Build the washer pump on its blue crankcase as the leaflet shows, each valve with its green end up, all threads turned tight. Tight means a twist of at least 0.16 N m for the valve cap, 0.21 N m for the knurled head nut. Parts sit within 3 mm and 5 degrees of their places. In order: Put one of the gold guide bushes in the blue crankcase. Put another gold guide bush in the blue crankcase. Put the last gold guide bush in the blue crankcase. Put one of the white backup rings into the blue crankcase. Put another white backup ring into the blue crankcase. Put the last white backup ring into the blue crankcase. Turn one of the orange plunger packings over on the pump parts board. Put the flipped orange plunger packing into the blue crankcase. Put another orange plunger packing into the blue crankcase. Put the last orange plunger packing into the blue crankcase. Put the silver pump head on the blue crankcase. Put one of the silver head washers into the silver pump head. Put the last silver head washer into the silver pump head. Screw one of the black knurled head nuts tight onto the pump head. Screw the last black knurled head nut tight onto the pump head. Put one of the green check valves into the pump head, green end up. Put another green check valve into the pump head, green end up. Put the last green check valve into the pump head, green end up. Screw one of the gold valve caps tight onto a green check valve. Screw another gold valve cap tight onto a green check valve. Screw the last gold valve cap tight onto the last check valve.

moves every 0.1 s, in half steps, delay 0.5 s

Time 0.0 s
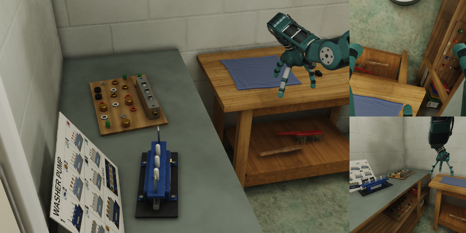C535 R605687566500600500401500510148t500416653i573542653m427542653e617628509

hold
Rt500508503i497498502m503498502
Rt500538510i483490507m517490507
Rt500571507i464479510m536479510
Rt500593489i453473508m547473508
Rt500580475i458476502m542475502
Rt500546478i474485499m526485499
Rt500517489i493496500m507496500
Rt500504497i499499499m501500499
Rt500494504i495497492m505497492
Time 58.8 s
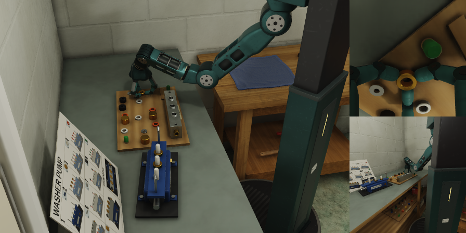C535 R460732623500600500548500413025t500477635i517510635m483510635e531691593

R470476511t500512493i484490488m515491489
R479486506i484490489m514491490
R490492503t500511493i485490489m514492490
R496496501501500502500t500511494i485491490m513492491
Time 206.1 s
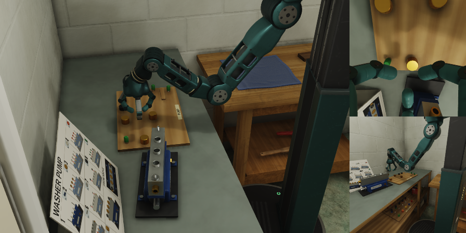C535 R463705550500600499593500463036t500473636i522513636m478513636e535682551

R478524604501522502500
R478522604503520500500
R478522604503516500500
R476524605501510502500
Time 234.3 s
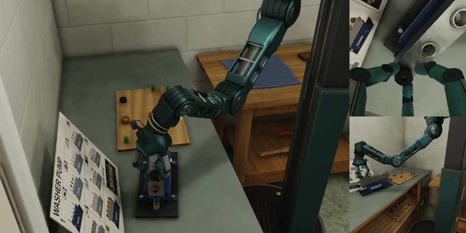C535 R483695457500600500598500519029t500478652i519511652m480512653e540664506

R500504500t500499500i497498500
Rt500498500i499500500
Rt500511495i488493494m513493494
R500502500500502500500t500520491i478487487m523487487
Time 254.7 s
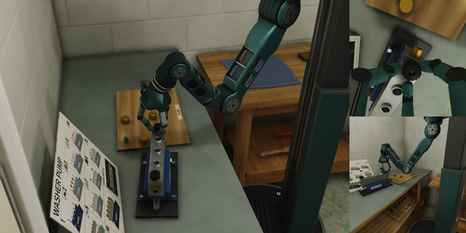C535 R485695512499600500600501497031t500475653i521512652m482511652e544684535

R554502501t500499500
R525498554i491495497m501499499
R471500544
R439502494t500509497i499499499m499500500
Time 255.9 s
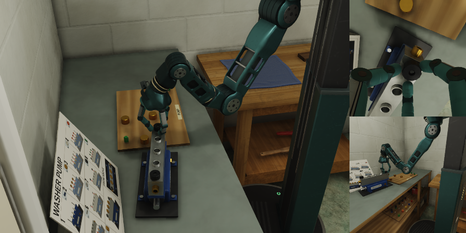C535 R485695513499600500600501501032t500471654i520512652m482511651e544684535

Rt500506498
hold
R501500502
hold
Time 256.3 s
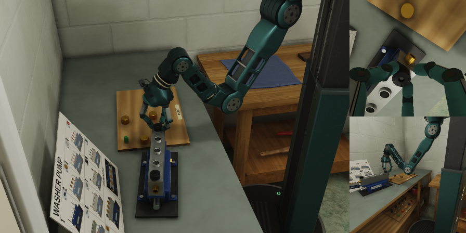C535 R483695516500600499599500517029t500477653i518510651m479512653e543685538

Rt500502499i498499499
hold
Rt500510496i486492494m514492493
R501504502t500520490i474485484m527484483
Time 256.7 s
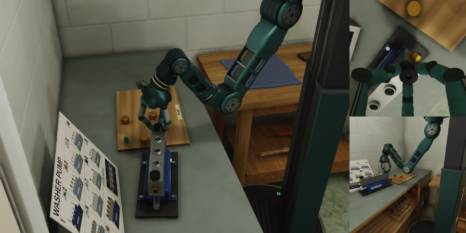C535 R483695515500600499598500517027t500480651i520511652m480511652e542684538

Rt500522488i473484482m528484481
Rt500523487i472484481m529483480
R500502500500508500500t500525485i469482478m531482477
R500502500500522500500t500528483i466480474m534480473
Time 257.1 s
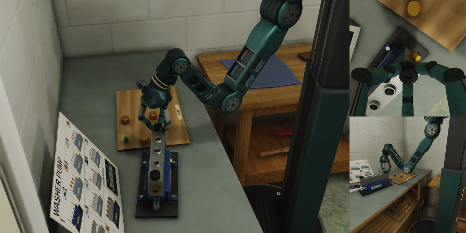C535 R483695515500600500598500517025t500480651i519511651m482511652e542684538

R500502500500530500500t500529482i465479472m536479471
R500502500500534500500
R500502500502534499500
R500502500502536499500
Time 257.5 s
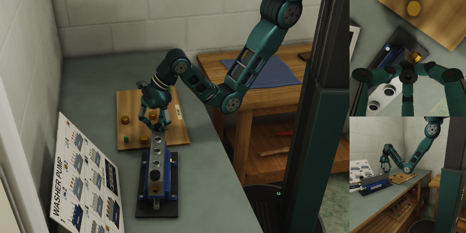C535 R483695515500600499599500513022t500482651i517510651m483510651e543684538

R500502500500536500500
R500502500500536500500
R500502500500536500500
R502502499500536500500
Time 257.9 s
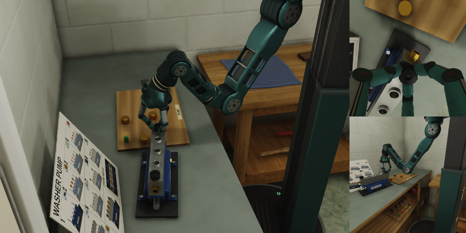C535 R483695515500600500600500492022t500482651i517510651m483510651e542684536

R502502499500536500500
R500502500500536500500
R500500500500528500500
hold
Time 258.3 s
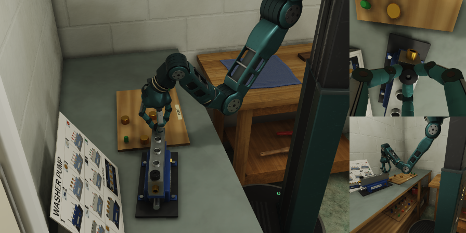C535 R483695515500600500594500466022t500482651i517510651m483510651e542682533

R500502500502506499500
hold
R500500500500504500500
Rt500516493i480488489m520488489
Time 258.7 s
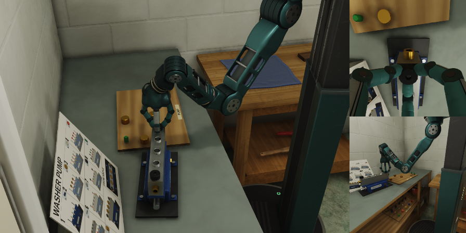C535 R483695515499600500584500446022t500482651i517510651m483510651e541681531

Rt500501500i499500500m501500500
Rt500499500i501500500m499500500
Rt500499500i501501500m499501500
Rt500499499i501501499m499500499
Rt500498499i501501499m499501499
Rt500497499i502501499m498501499
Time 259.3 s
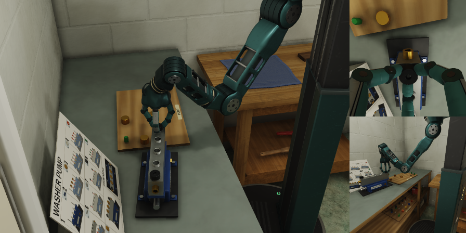C535 R483695515500600500584500445023t500481651i518510651m483510651e541681531

Rt500498500m498501500
Rt500498501i501501501
Rt500498501i502501501m498501501
Rt500497501i502501501m498501501
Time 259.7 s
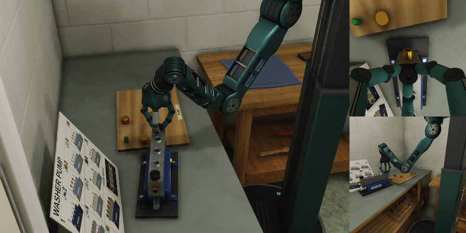C535 R483696515500600500583500444029t500478651i520512651m480512651e540681531

Ri502501501m498501501
Rt500498501
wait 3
R500498500
R502494499
R500490500
R500486500498500504500
R498482504495500509500
R489478511496496514500
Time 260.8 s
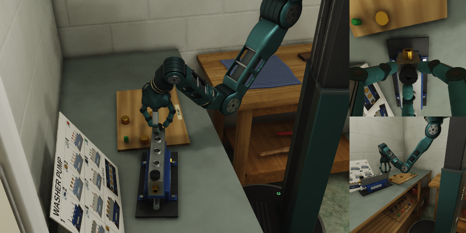C535 R483696515500600500583500444038t500473652i524514652m477513652e540681531

R475478520497492512500
R457494529502488499500
R440512537504486486500
R432530543504484486500
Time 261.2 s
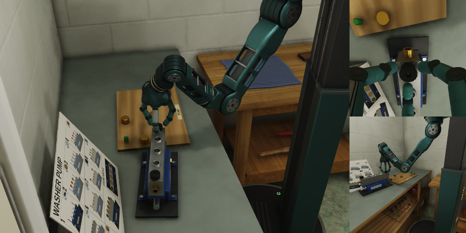C535 R483693515498600499583501444038t500473652i524514652m477513652e540681531

R430540547502482493500
R432548549502480499500
R435554547501482502500
R443562540500484503500
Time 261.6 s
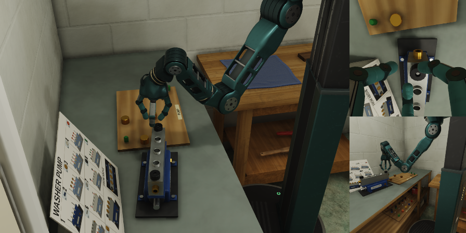C535 R476690520495600498586504450038t500473652i524514652m477513652e535678534

R452566533500486503500
R469564522
R482556512501496502500
R492540506
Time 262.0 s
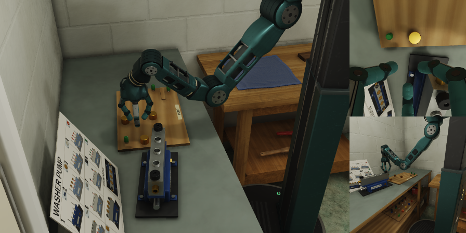C535 R461700530501600500593499462038t500473652i524514652m477513652e530676541

R497526502498498501500
R500514500
hold
R500498500501500502500
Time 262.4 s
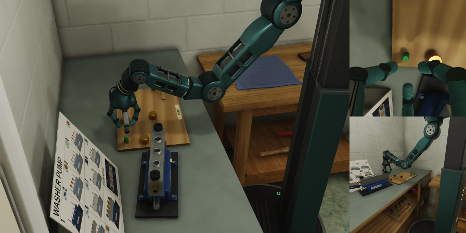C535 R452713536500600500595500470038t500473652i524514652m477513652e529677545

hold
R500500500
R500504500t500503500i498499500m502499500
R501514502t500505500i496498500m504498500
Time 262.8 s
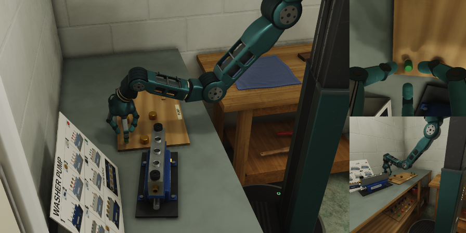C535 R451718536500600499596500471038t500473652i524514652m477513652e530677546

R503526500t500505500
R503532500t500505500i496498500m504498500
R502530499t500505500i496498500m504498500
R500522500t500505500i496498500m504498500
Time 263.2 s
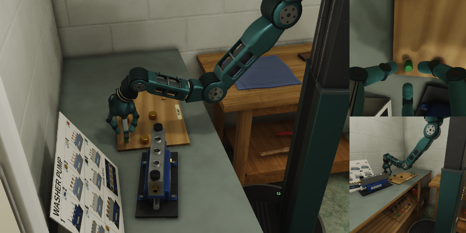C535 R451718536500600500596500471038t500473652i524514652m477513652e530678545

R500512500t500505500i496498500m504498500
R500506500t500505500i496498500m504498500
Rt500505500i496498500m504498500
Rt500505500i496498500m504498500
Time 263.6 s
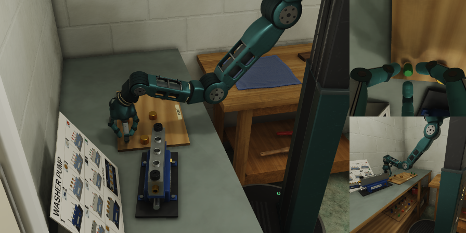C535 R451724537500600500596500471026t500480652i519511652m481511652e532679546

R500500500t500500499i501500500m502499500
Rt500505498i494496497m506497497
Rt500509495i488493493m512493493
Rt500513493i483490490m516491490
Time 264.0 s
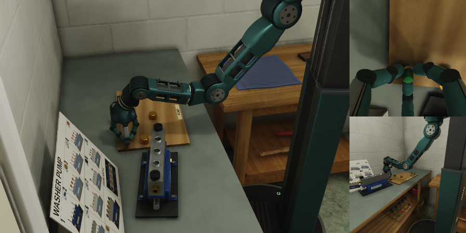C535 R451726537500600500596500471016t500485653i515509652m485508652e532679546

hold
hold
R500486500
R500468497
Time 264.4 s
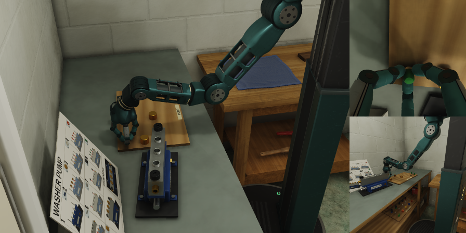C535 R451726537500600500596500471013t500487652i514508652m487507652e532679546

R506446485500496500500
R515432470500492500500
R524430450500488500500
R532436434502484499500
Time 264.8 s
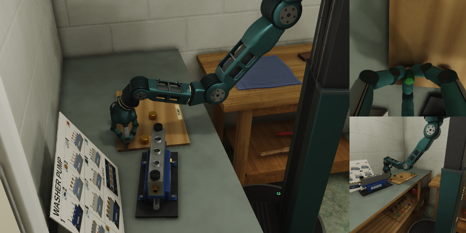C535 R452725537500600500596500471011t500488652i513508652m488507652e532679546

R538446422500480497500
R540454415499478498500
R541460414500478500500
R541462414500478500500t500508496
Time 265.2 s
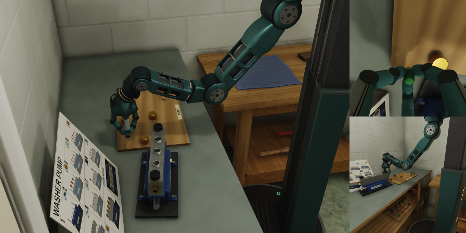C535 R454712530499600500597501476011t500488652i513508652m488507652e531678543

R541464414499480498500
R543466412499480498500
R542464411500478500500
R540466412500478500500t500507497i484492491m517492491
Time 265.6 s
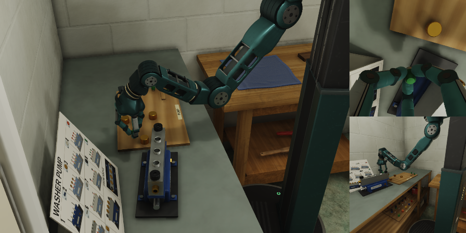C535 R464700510499600500600501494011t500490650i514508652m487508652e533677534

R539470418499480498500i484492491m517492491
R537476425499480498500i483492490m517492490
R530484435500484500500i483492490m518492489
R523494449500488500500i483492490m518492489
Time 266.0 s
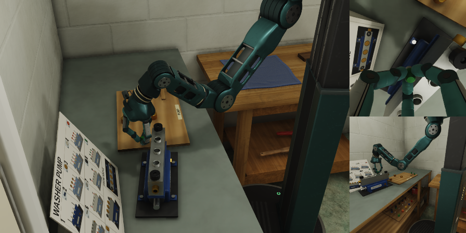C535 R472693493499600500600501508011t500490650i514508652m487508652e535674524

R517504466499492498500i483492490m517492490
R511510481499494498500i483492490m517493490
Ri483493490m517493490
R500502500i483493490m518493490
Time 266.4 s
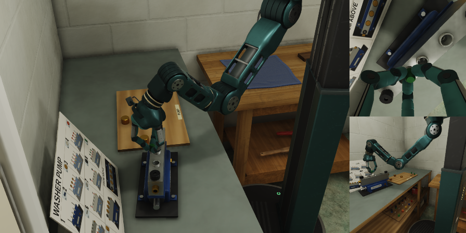C535 R480688477500600500598500522011t500490651i514508652m487508652e537670515

R500500500i483493490m518493490
Ri482493490m518493490
R499502498i482493490m518493490
R496506498502500499500i482493490m518493490
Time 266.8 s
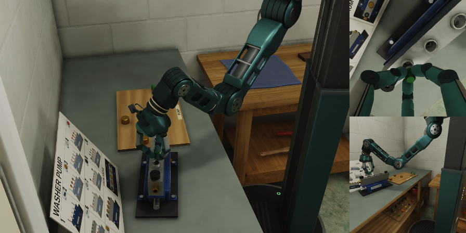C535 R483689471500600500596500526011t500490651i514508652m487508652e539670513

R493512498502500496500i482493490m518493490
R494514499i482494490m518493490
R497514500i482494490m518494490
R501512502t500506497i482494490m519494490
R501510502i482494490m519494490
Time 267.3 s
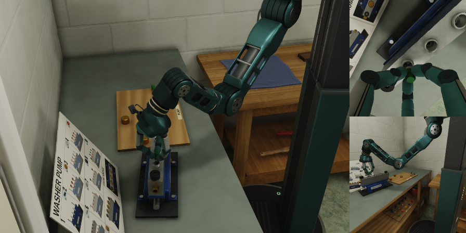C535 R482690471501600500596499526011t500490651i514508652m487508652e539669513

R500508500i482494490m519494490
Ri482494490m519494490
Ri481494490m519494489
Ri481494490m519494489
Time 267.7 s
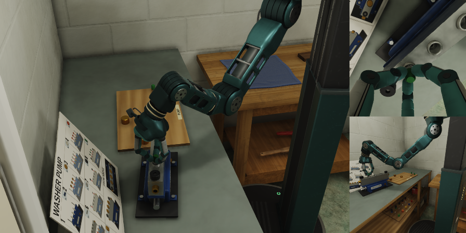C535 R482693471502600501596498526011t500490651i514508652m487508652e538670514

Rt500504498i486495493m515495493
R500502500t500501499i495498498m505498498
Rt500499500i501500500m499500500
R500498500t500499500m499501500
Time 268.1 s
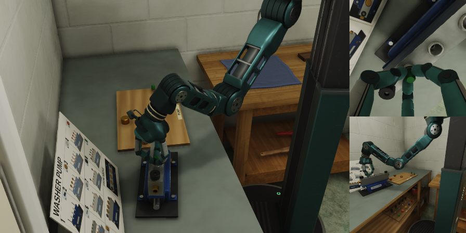C535 R482694471502600501596498526011t500490651i514508652m487508652e539670514

R500490500t500498500i501501500m499501500
R504476502500500503500t500498500i502501500m498501500
R507466502498500504500t500498500
R507476502498500504500t500498500
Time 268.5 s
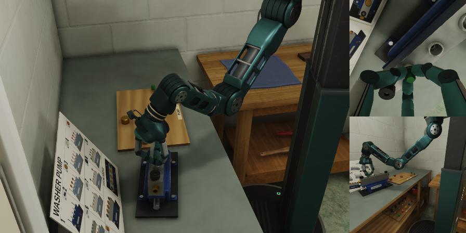C535 R482694471502600501596498526014t500489651i515509652m485508652e539670514

Rt500496501i499500500
Rt500495501
Ri499500500
Rt500501501i498499500m502499500
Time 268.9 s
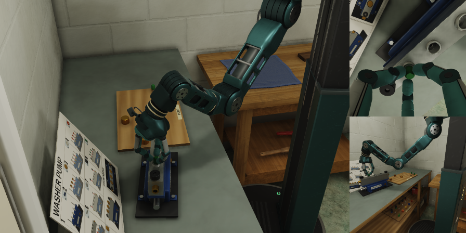C535 R483690471501600500596499526018t500487651i516509652m484509652e538669513

Rt500504500i496498500m504498500
Rt500504500
Rt500505500i496498500m504498500
Rt500504500i496498500m504497500
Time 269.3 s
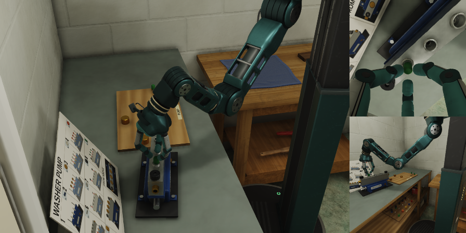C535 R483689471500600500596500526021t500482652i516509652m483510652e539670513

Rt500504500i496498500m504498500
Rt500505500i496498500m505497500
Ri496498500m505497500
Rt500505500i496497500m505497500
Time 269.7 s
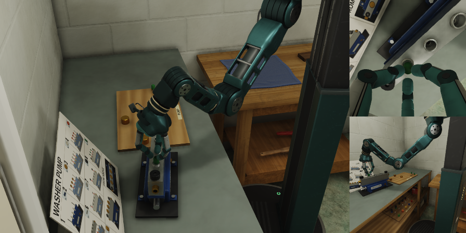C535 R483689471500600500596500526011t500487652i512507652m487507653e539669513

Ri495497500m505497500
R500502500t500505498i494497497m506497497
R500508500t500506497i493496496m507496496
R500514500m507496496
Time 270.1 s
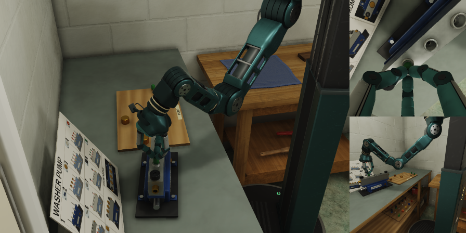C535 R483689471500600500596500526002t500492653i508505653m492505653e539669513

R500520500
R500522500t500508497i491495495m510494495
R500524500
R500522500t500508496
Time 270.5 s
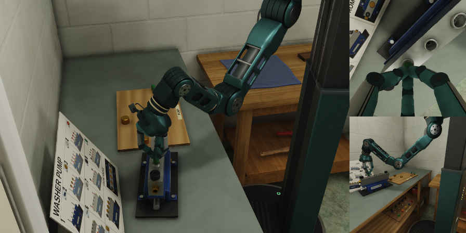C535 R483689471499600500596501526000t500493653i507504653m493504654e539670513

R500520500
hold
hold
R497508500t500505497i493496496m507496495
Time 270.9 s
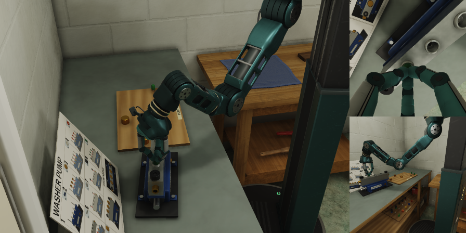C535 R483692471499600500596501526000t500493653i507504653m493504654e540671514

R497494500t500495499i502501498m498501498
R497474500t500484499i513507499m487508498
R501456507500502500500t500481500i517510500m483510500
R505448535500508500500i514508501
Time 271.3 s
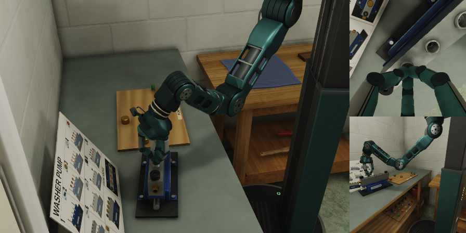C535 R483692471499600499596501526000t500493653i507504653m493504654e540671514

R504452563500514500500t500493500
R503474587500520500500
R504498604502522499500
R504514609500524497500
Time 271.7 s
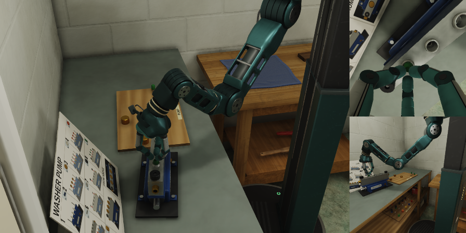C535 R483686473500600500597500525028t500477652i519511652m481511652e538669513

R506522610502524499500
R504524609502524499500
R504524609502524499500
R506526607500524500500
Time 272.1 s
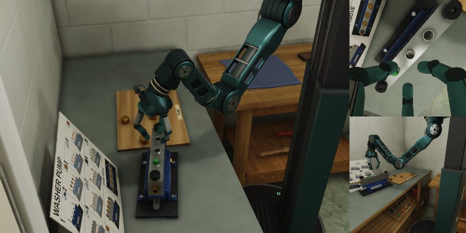C535 R484681489499600500599501513038t500473652i523513653m476514653e537672520

R505526606500524500500
R505526606502524499500
R506526607502524499500
R506524607503524500500
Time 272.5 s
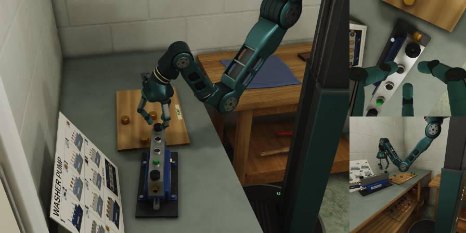C535 R485687516500600499600500492038t500473652i523513653m476514653e538680532

R503524607503524500500
R503526607500524500500
R506526607500524500500
R506524607503524500500
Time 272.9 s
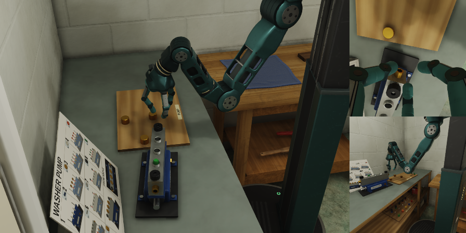C535 R486692537500600499597500476038t500473652i523513653m476514653e542686545

R505524606503522500500
R505526606500524500500
R505526606500526500500
R503524607503526500500
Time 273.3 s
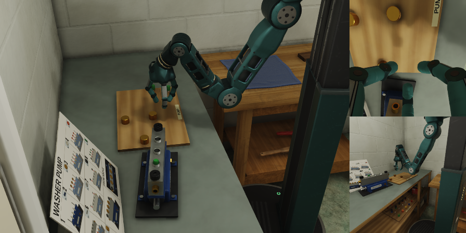C535 R487697560500600499591500459038t500473652i523513653m476514653e547689556

R504524609503528500500
R506524607500528500500
R505524606500528500500
R505528603503526500500
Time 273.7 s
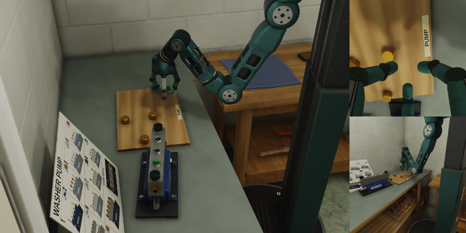C535 R488703584500600499582499443038t500473652i523513653m476514653e550690565

R504530599503522500500
R505530583501516502500
R502530564501508502500
R501528540503504500500
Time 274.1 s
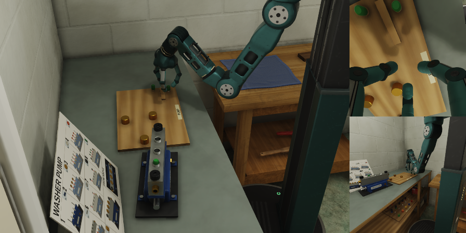C535 R489708607500600499568499427038t500473652i523513653m476514653e550689573

R501522520
R501514504
R500504500
hold
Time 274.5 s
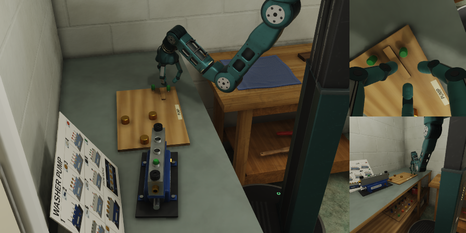C535 R490715626500600499559499419038t500473652i523513653m476514653e550687580

hold
R499514498t500503500i497498499m504498499
R500528497t500505500i495497499m505497499
R500532497i495497500m505497500
